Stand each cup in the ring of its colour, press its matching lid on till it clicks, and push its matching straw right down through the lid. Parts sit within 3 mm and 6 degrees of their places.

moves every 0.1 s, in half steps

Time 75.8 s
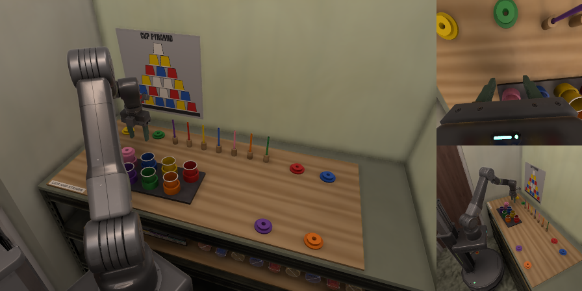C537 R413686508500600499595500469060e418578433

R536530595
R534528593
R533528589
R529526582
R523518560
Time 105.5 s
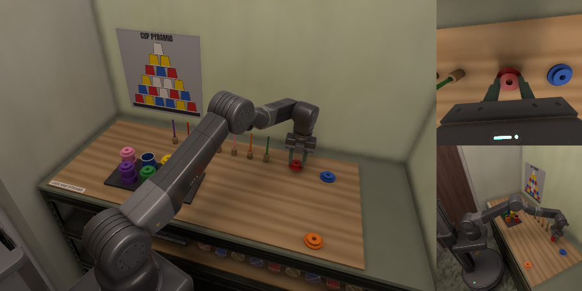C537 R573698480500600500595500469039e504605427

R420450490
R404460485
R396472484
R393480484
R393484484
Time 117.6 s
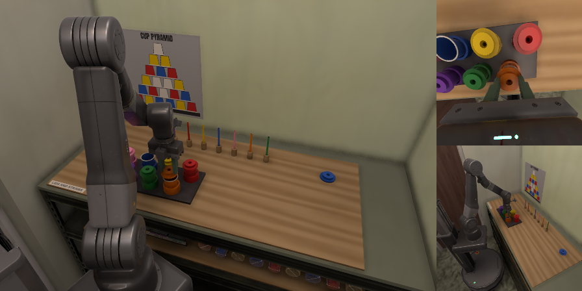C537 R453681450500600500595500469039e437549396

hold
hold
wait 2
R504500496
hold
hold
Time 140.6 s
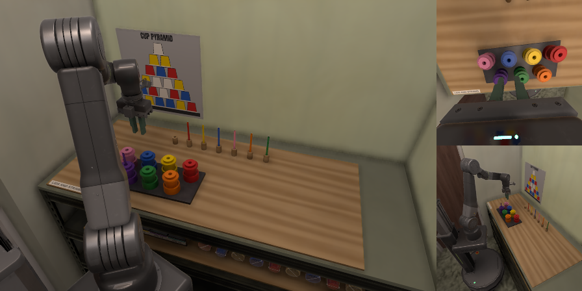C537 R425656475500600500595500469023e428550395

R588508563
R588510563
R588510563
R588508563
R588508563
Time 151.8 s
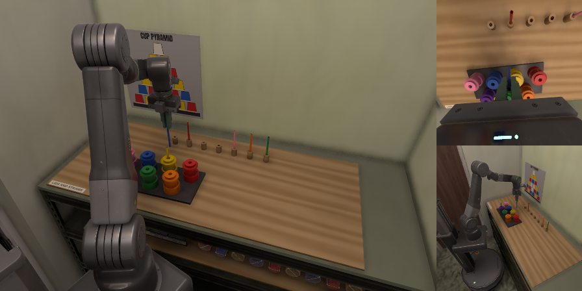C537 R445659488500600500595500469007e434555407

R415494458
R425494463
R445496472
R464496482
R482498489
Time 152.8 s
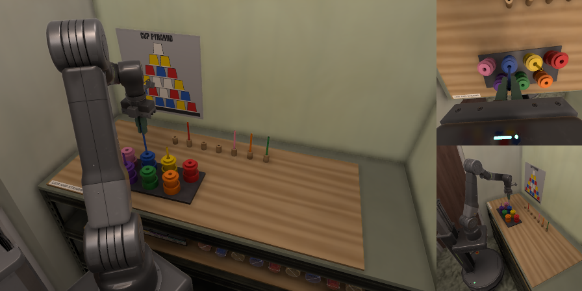C537 R427659479500600500595500469007e428552400

R501528499
R501532499
R501542499
R501554499
R500558497
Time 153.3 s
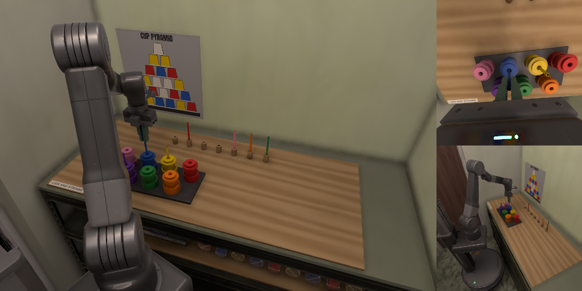C537 R427670479500600500595500469007e427555406

R500556497
R502546496
R503534497500500500512
R501520499
hold
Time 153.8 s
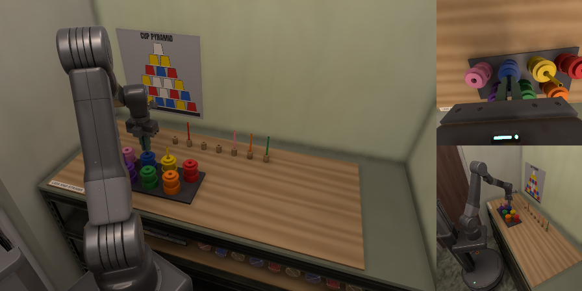C537 R427679479500600500595500469008e425558411

hold
hold
hold
hold
hold
hold
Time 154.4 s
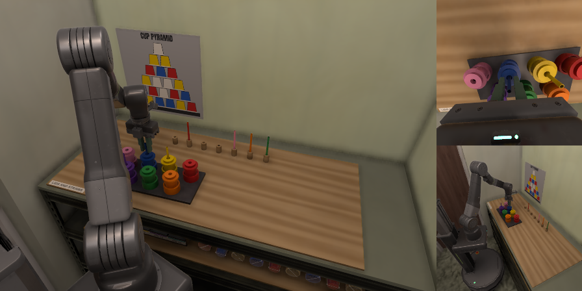C537 R427680479500600500595500469019e425559411

R500474497501500499504
R501446499
R503422497
R510412499
R530418505
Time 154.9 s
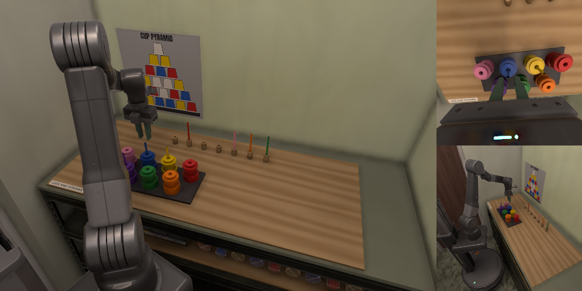C537 R428665480500600500595500469023e427553403

R550434513
R573458520
R588480525
R597496525
R598504527
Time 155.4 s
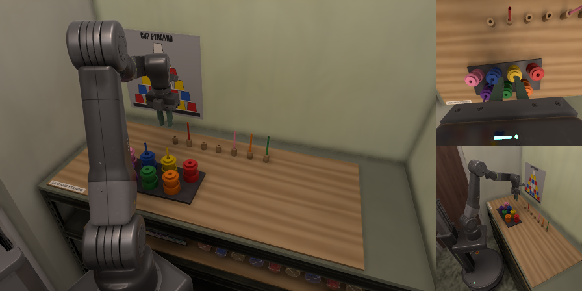C537 R450655486500600500595500469023e436554404

R599504528
R601504527
R599504525
R598504527
R598504527
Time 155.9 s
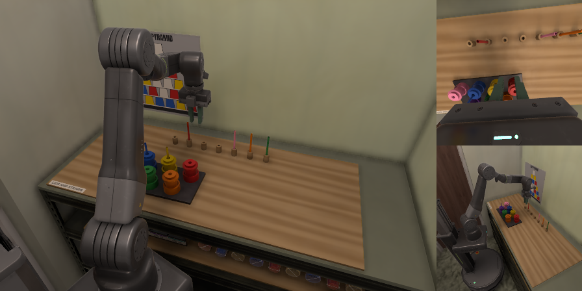C537 R478657495500600500595500469023e447560414

R598504527
R598504527
R598506527
R597516525
R590528523
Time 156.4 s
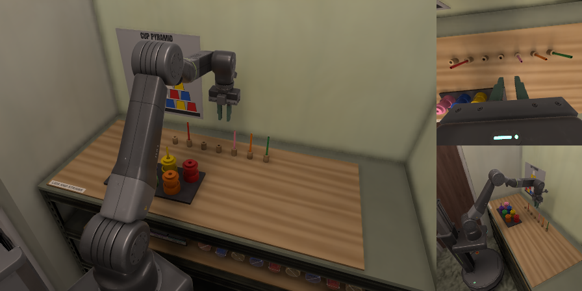C537 R502659502500600500595500469023e461570424

R567546517
R543562512
R521576505
R506580500
R499564499
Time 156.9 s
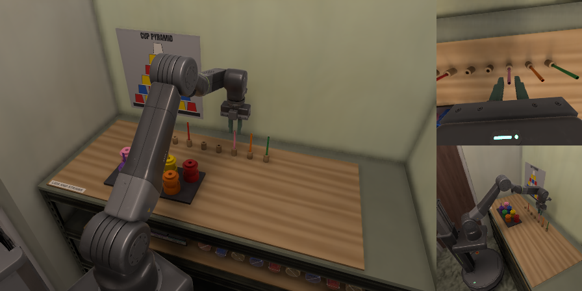C537 R513679505500600500595500469023e468582433

R499540499
R500518497
hold
hold
R499498499
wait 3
R497498497
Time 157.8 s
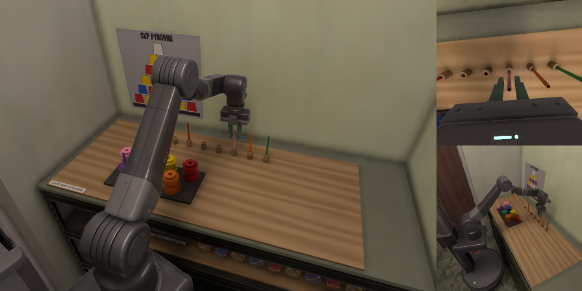C537 R513683505500600500595500469023e469584434

hold
hold
hold
R501496499500500500484
hold
hold
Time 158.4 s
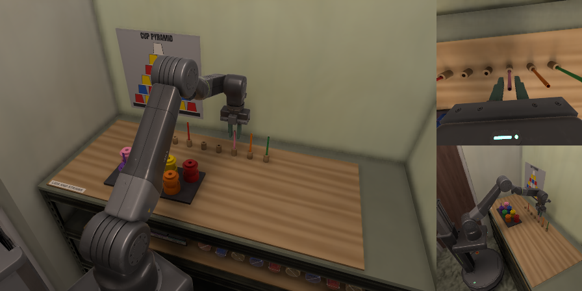C537 R513683505500600500595500469023e469583434

hold
hold
R499494499
R499472499
R497448497
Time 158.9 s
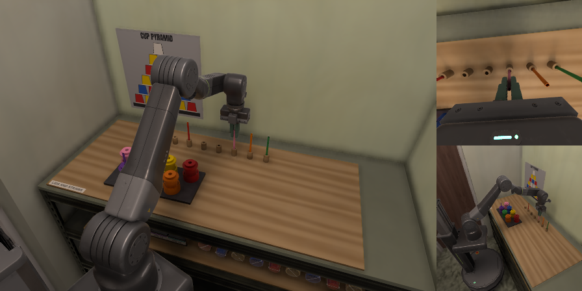C537 R513682505500600500595500469007e468583433

R496428496
R487422495
R455440490
R423466484
R403482481
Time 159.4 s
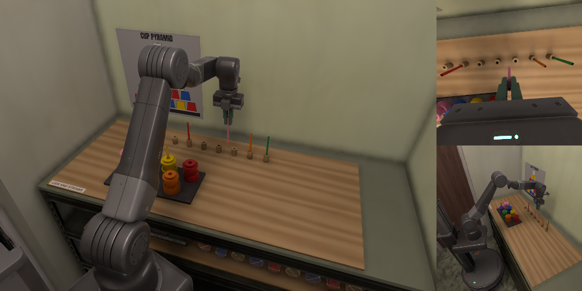C537 R504665503500600500595500469007e462573427

R395490480
R393492479
R393492479
R393492479
R395492480
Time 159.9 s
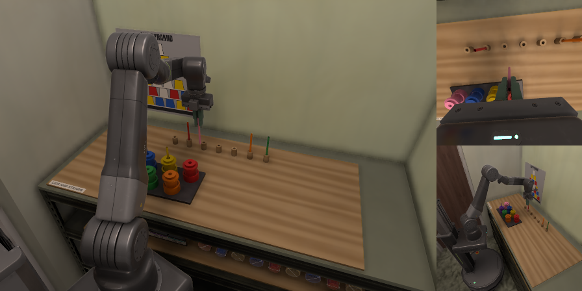C537 R474663498501600500595499469007e447563419

R396492479
R395492477
R393492479
R395490480
R396492479
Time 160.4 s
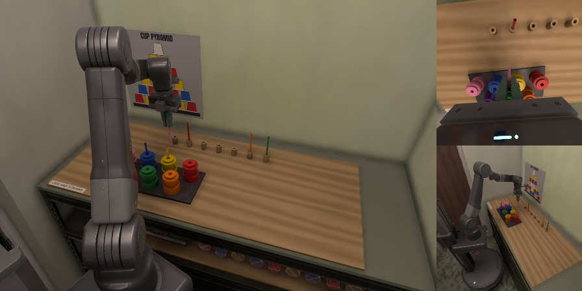C537 R445661493501600500595499469007e434558412

R395492477
R395492477
R396490479
R400492480
R409492481
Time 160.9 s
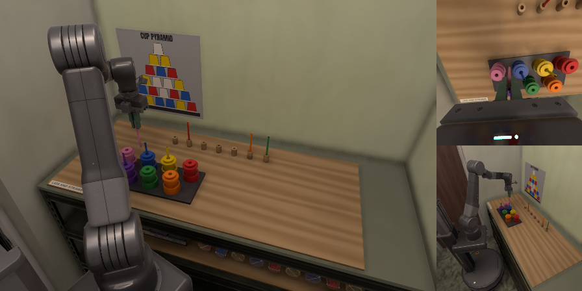C537 R419659488501600500595499469007e423556406

R431494484
R455496490
R479498495
hold
hold
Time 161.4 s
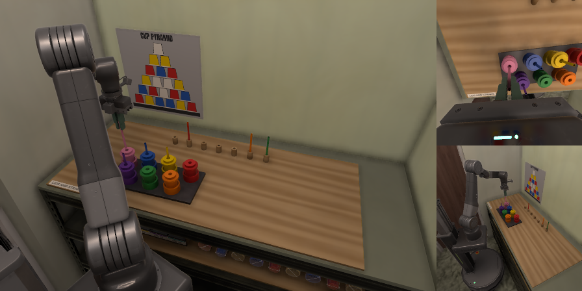C537 R405658486501600500595499469007e418556405

hold
hold
hold
R503498497
hold
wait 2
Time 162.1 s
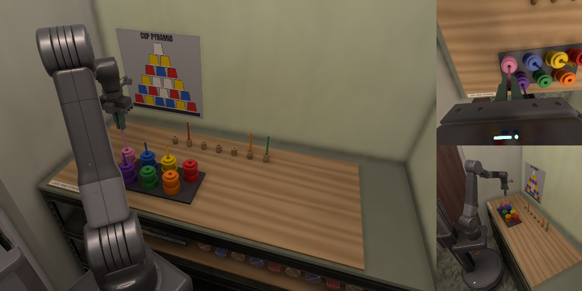C537 R405658486500600500595500469007e419556405

R501510499
R501522499
R501530499
R501534499
R501542499
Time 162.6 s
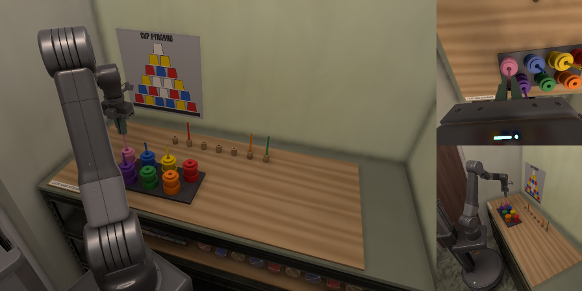C537 R405665486500600500595500469007e418558407

R503554497
R500558497
R500556497
R501548499
R503536497500500500512
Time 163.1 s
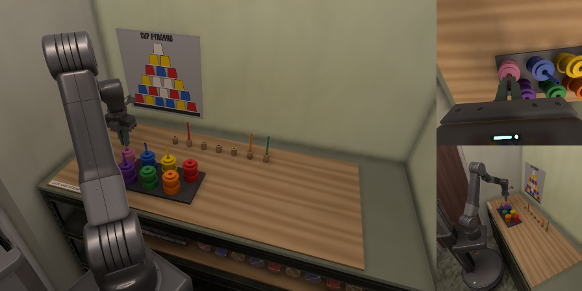C537 R405678486500600500595500469007e415562413

R502520496
hold
hold
hold
hold
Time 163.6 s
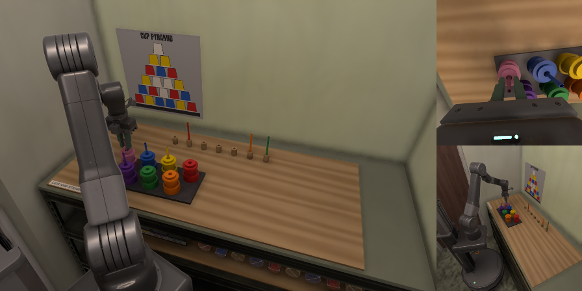C537 R405680486500600500595500469019e415563415

hold
R501498499
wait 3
R500470497500500500504
R500440497
R503416497
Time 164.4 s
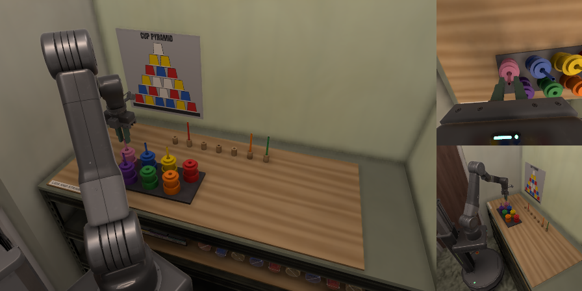C537 R405672486500600500595500469019e416560412

R509410498
R534430501
R562462505
R587484509
R604494510
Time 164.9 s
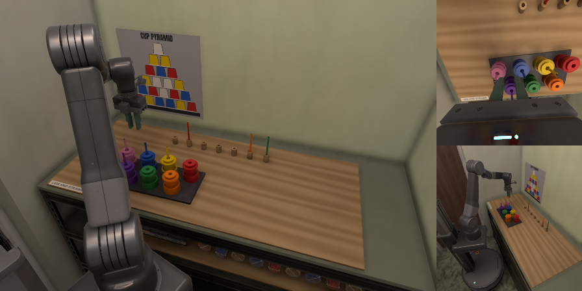C537 R420659488500600500595500469023e423556406

R613500510
R613500510
R610500510
R610498510500500500500
R610498510
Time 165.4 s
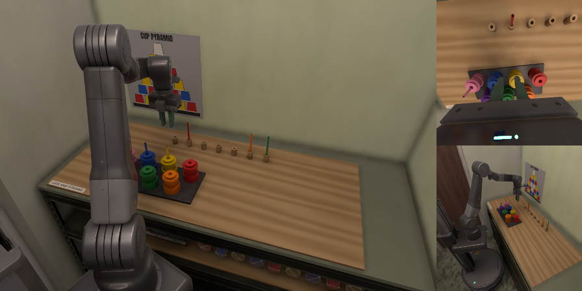C537 R451659491499600500595500469023e436557410

R611498509
R611498509
R611498509
R610498510
R609498509
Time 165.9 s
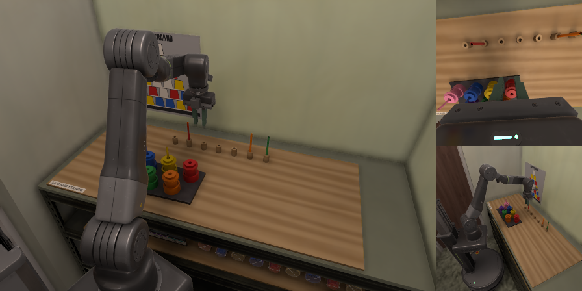C537 R479659494499600500595500469023e449561416

R609498509
R611498509
R610500510
R610500510
R609504509
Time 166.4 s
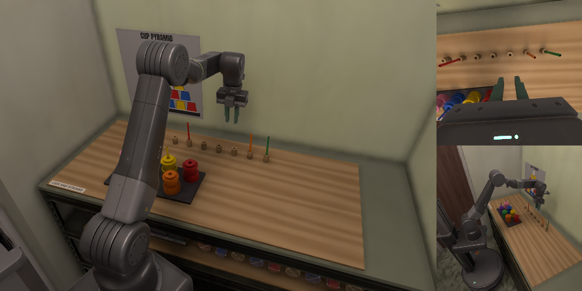C537 R513659498499600500595500469023e464570423

R603514508
R586536508
R562558505
R534578501
R510586499
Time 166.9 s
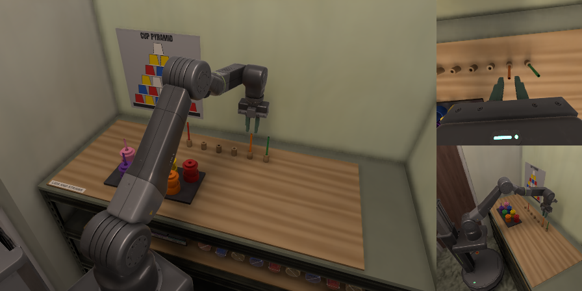C537 R530674499499600500595500469023e477583430

R499570499
R499546499
R499520499
R499504499
hold
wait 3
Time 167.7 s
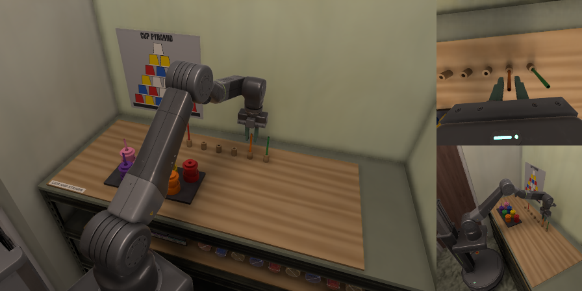C537 R530683500500600500595500469023e478587433

R497498497
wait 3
R499498499500500500484
R499496499
hold
hold
